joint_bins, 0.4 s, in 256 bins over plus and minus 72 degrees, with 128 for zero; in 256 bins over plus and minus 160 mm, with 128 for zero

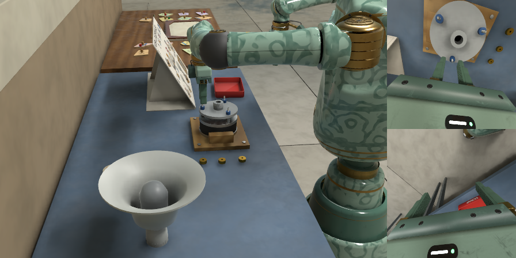R joints 39 91 -44 121 112 -93 59, 353 -434 136, 0 0 -100, 0 100 0, 110. L joints 95 18 -97 85 118 -97 123, 509 55 138, -1 -1 -100, -43 90 0, 28. Torso joints 312. Base. Camera 87 1215 688, 32 -82 -47, -93 -36 -1

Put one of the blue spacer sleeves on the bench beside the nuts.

128 128 128 128 128 128 128 255 124 127 127 126 124 131 126 66 128 128 128 128
